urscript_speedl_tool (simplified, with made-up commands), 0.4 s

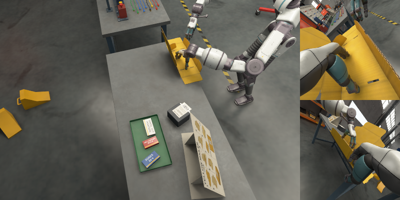R 272 1308 1639, -18 94 -30, -45 -35 -82, 55, tips 21 20 153, 30 95 154, 6 96 154. L 174 1329 1336, -12 99 -3, 39 2 -92, 119, tips 22 13 151, 30 -129 153, 6 -130 155. Base. Camera 2149, -6 81 58, 100 8 0

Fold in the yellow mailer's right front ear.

right: speedl(in_tool([-0.091, 0.112, 0.012, 0.00, 0.14, -0.39]), a=5)
right: rq_move(137)
right: set_thumb([0.000, 0.000, 0.000])
right: set_index([0.000, 0.000, 0.000])
right: set_middle([0.000, 0.000, 0.000])
left: speedl(in_tool([0.000, 0.000, 0.000, 0.00, 0.00, 0.00]), a=5)
left: rq_move(26)
left: set_thumb([0.000, 0.000, 0.000])
left: set_index([0.000, 0.000, 0.000])
left: set_middle([-0.001, -0.003, -0.001])
set_base([0.000, 0.000, 0.000])
